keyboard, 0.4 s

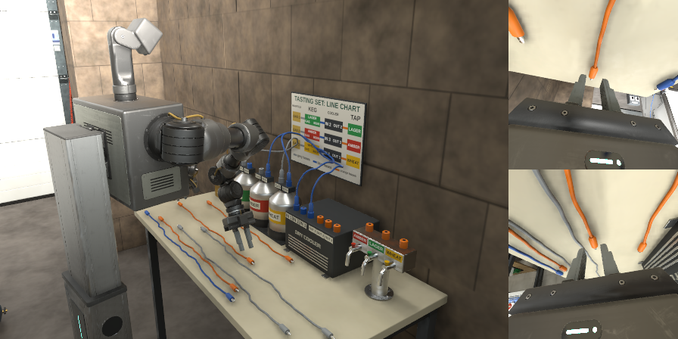R -44 730 1355, 27 86 -43, 85 0 53, 27. L -367 730 1861, -27 87 42, -85 0 -53, 27. Base. Camera 785, -1 30 95, 100 2 0

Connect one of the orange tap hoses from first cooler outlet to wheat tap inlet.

R> d9 f26 s16 L> a10 f27 w14
